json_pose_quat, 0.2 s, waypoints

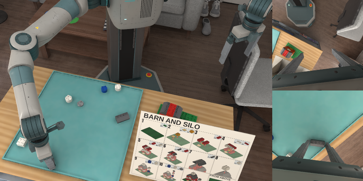R 717 -528 30, 0 0 -100, 98 18 0, 73. L 549 329 288, 0 0 -100, -15 99 0, 128. Base. Camera 1213 -349 1064, -58 20 -79, 26 96 6
{"right": {"position": [0.717, -0.528, 0.030], "rotation": [0.001, 0.642, 0.767, 0.000], "gripper": 0.073}, "left": {"position": [0.549, 0.329, 0.288], "rotation": [0.000, -0.076, 0.997, 0.002], "gripper": 0.128}, "base": [0.000, 0.000, 0.000]}

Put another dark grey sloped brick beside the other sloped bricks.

{"right": {"position": [0.717, -0.528, 0.024]}}
